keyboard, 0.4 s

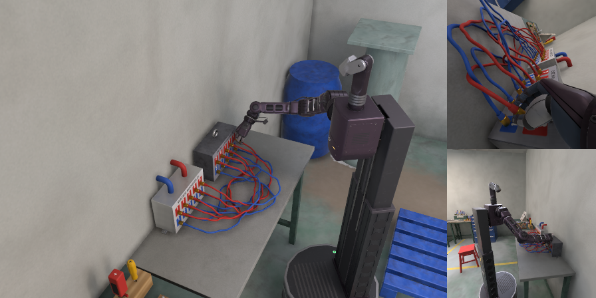R 54 1401 1831, -30 94 13, -45 -2 -89, 12, tips 10 25 105, 21 49 105, 5 52 105, -9 36 47, -18 35 43. Base. Camera 1508, -2 62 78, 100 3 0

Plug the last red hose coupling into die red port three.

> a1 f1 e1 j1 x12
